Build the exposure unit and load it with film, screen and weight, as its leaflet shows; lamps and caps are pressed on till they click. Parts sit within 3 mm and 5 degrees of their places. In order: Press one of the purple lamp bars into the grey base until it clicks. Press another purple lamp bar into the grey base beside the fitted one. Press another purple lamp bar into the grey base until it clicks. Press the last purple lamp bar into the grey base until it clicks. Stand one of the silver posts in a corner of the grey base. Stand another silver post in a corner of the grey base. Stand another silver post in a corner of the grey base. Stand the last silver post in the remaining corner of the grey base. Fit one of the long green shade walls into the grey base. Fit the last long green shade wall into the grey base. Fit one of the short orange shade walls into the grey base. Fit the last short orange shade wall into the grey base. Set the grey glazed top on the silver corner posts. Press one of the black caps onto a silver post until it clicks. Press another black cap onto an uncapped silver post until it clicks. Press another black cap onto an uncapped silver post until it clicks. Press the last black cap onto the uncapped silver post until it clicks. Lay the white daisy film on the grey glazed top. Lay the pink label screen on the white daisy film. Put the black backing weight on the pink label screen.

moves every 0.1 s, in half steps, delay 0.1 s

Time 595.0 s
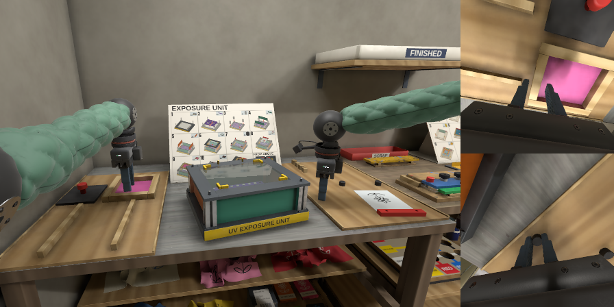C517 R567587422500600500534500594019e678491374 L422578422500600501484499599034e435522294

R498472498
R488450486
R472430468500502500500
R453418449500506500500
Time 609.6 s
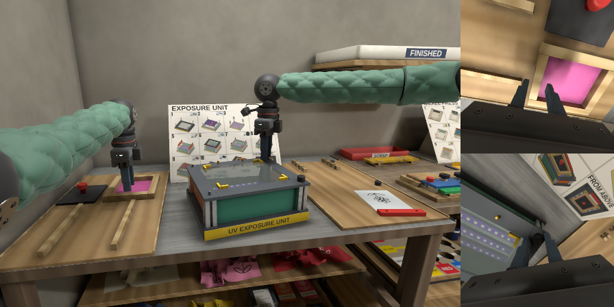C517 R527562444500600500544500590029e642498390 L422578422500600501484499599034e435522294

R512464502502500500505
R532468501
R559482498500498500500
R591502501
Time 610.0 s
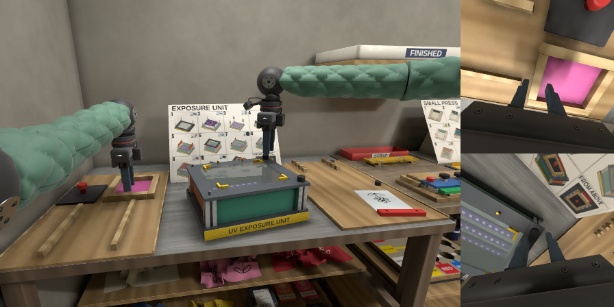C517 R530556444500600501544499590034e645496390 L422578422500600501484499599034e435522294

R613516502500496500500
R627522504500496500500
R631524503500496500500
R631524503500496500500
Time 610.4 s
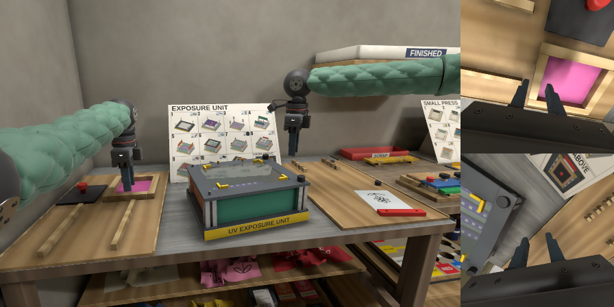C517 R552559445500600500542500591034e663490384 L422578422500600501484499599034e435522294

R625522502500496500500e569462470
R625522502500496500500e563458471
R627524502500496500500
R627524502500496500500
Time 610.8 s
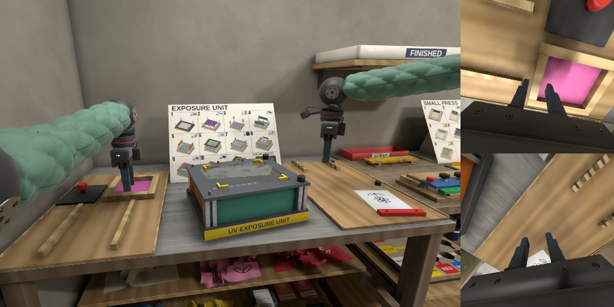C517 R584566446500600500539500592034e686477373 L422578422500600501484499599034e435522294

R629524502500496498500
R627522504500496498500
R619524503500496500500
R601526502
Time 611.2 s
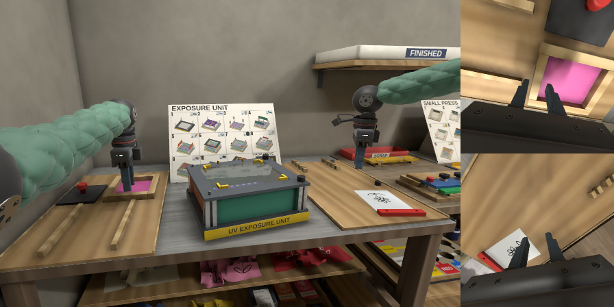C517 R612572448500600500536500593034e698466366 L422578422500600501484499599034e435522294

R575528501500498500500
R541532498
R512528498
R502514498
